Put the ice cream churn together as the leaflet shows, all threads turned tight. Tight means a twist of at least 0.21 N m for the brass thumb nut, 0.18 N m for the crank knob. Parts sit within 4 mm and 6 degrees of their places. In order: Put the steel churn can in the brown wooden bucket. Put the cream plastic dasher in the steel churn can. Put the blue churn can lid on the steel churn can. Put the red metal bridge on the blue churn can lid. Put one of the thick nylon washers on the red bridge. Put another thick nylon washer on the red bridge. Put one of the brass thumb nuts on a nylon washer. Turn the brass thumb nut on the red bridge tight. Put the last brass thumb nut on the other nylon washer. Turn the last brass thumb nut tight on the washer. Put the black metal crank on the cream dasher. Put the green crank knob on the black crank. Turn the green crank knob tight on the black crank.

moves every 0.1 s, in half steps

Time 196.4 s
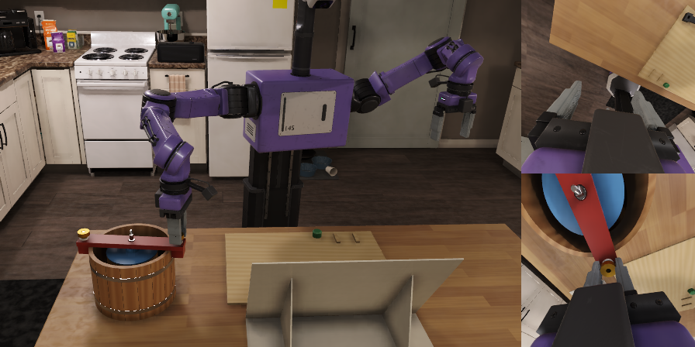C525 R455662502500600500527500596027e422609579 L640622586500600500406500466094e644574665

R501504493500648500500e505502494
R501504493500648500500
R501504493500646500500
R499504494500646500500
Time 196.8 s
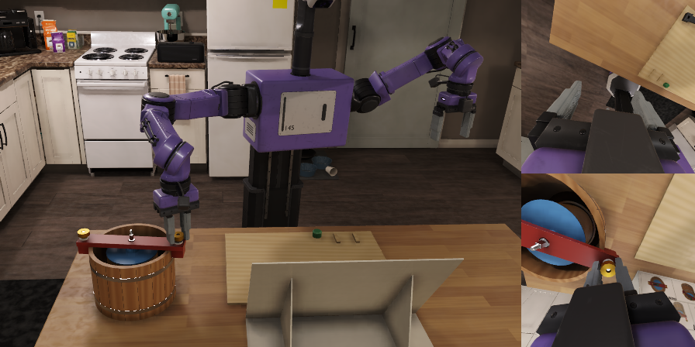C525 R455662502500600500591500542027e422611579 L640622586500600500406500466094e644574665

R499504494502646501500
R499504494503648500500
R499504494503648500500
R499504494502648501500
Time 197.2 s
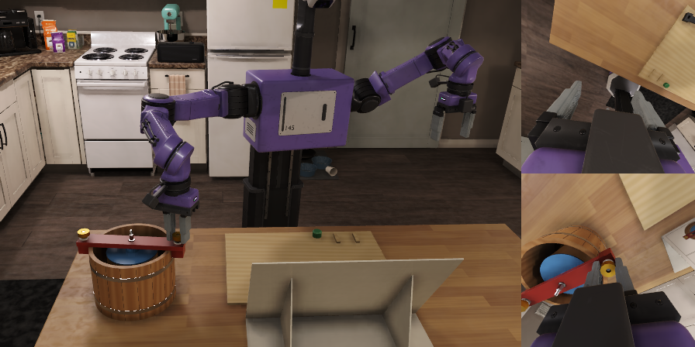C525 R455662502500600500591500458027e422612579 L640622586500600500406500466094e644574665

R499504494502648501500
R499504494502648501500
R499504494502646501500
R499504494503646500500
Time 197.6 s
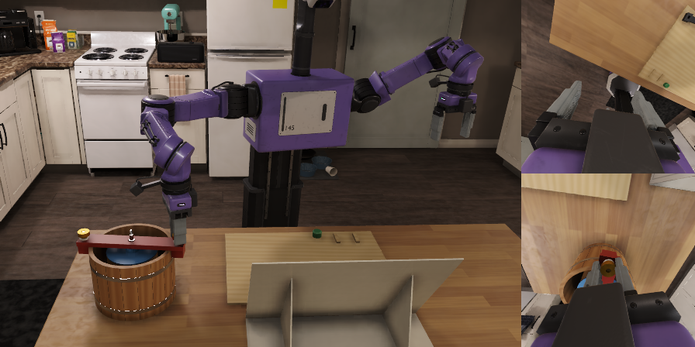C525 R455662502500600500527500404027e422613579 L640622586500600500406500466094e644574665

R499504494503646500500e508500493
R499504494503648500500
R499504494503648500500
R499504494503648500500
